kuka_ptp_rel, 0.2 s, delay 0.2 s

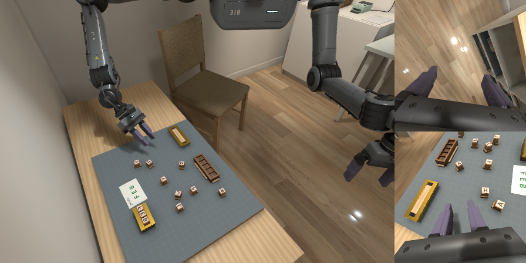R joints 54 88 -104 101 -12 25 -137, 365 -407 76, 35 61 -71, 86 -50 0, 33. L joints 29 2 2 79 25 -106 146, 593 287 134, 8 -10 -99, -13 -99 9, 94. Torso joints 614. Base. Camera 972 -207 710, -71 -1 -70, 0 100 -2

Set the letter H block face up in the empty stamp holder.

R: PTP_REL {A1 -0.36, A2 -3.07, A3 1.39, A4 -1.57, A5 2.35, A6 -4.60, A7 5.80}
